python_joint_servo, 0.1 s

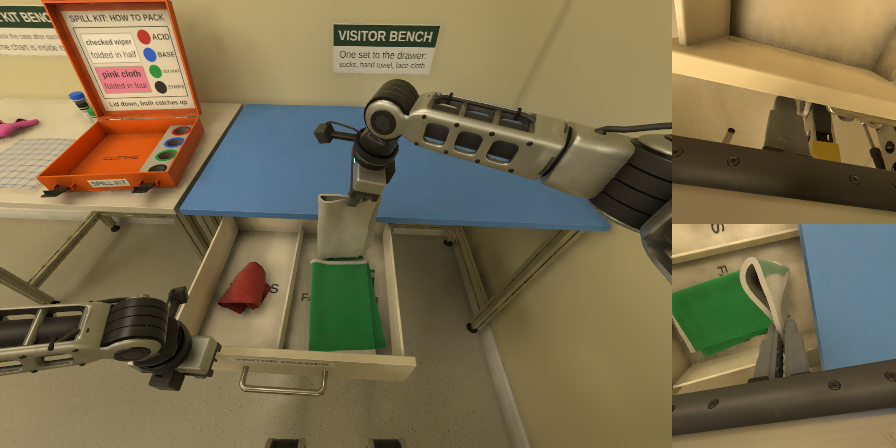R joints 79 23 -83 87 74 -76 -25, 517 -34 930, 20 20 -96, 98 -6 20, 4. L joints 52 67 -101 129 46 -66 70, 245 247 754, 0 0 -100, -5 -100 0, 0. Torso joints 423. Base. Head 0 48. Camera 119 0 1294, 67 0 -74, 0 -100 0
right.servo_j([1.370, 0.409, -1.445, 1.521, 1.293, -1.332, -0.428])
right.gripper.move(0.004)
left.servo_j([0.909, 1.169, -1.763, 2.244, 0.811, -1.157, 1.217])
left.gripper.move(0.000)
torso.move(0.423)
base.move(0.000, 0.000, 0.000)
head.move(0.000, 0.837)

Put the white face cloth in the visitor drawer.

right.servo_j([1.333, 0.455, -1.470, 1.692, 1.258, -1.339, -0.302])
right.gripper.move(0.000)
